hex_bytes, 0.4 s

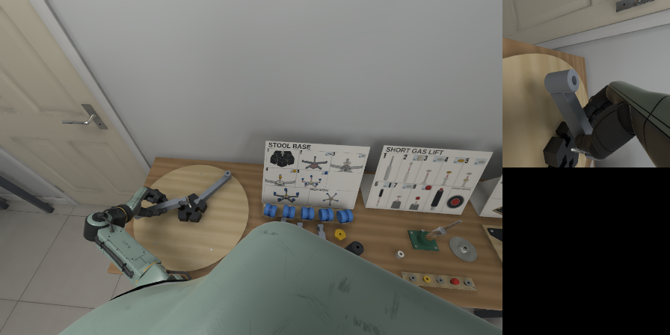R -362 836 408, 64 74 20, -29 0 96, 20, tips 20 34 148, 31 73 150, 8 73 150, -14 52 67. Base. Head -61 54. Camera 1708, 0 81 58, 100 0 0

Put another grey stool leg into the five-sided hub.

9A484B8598827FB889F4E800800800800800800800800800800800800800800800800800
